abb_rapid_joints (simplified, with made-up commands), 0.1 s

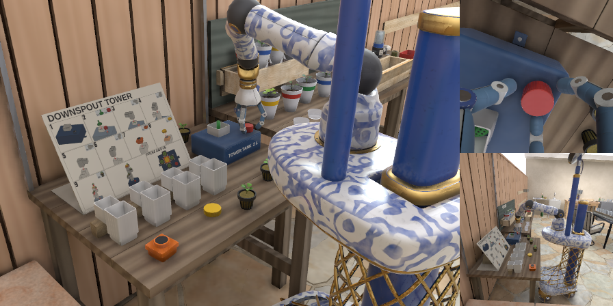R joints -25 70 -48 85 59 52 131, 590 -44 96, 0 -2 -100, -99 -14 0, 55, tips 0 -35 146, 31 18 146, -31 18 146. Torso joints 574. Base. Camera -640 733 710, 78 -44 -45, -49 -87 0
MoveAbsJ [-25.2,69.9,-47.5,84.5,59.0,52.5,131.2], v10, fine, tool0;
g_MoveTo 55.3;
Set_thumb [0.0,-35.2,146.1];
Set_index [31.3,18.0,146.1];
Set_middle [-30.8,17.9,146.3];
Set_torso [574.3];
Set_base [0.0,0.0,0.0];

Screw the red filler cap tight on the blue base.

MoveAbsJ [-22.7,67.2,-42.5,85.2,54.3,48.9,105.7], v200, fine, tool0;
g_MoveTo 56.2;
Set_thumb [0.0,-36.5,146.0];
Set_index [31.7,17.9,146.1];
Set_middle [-31.4,18.4,146.3];
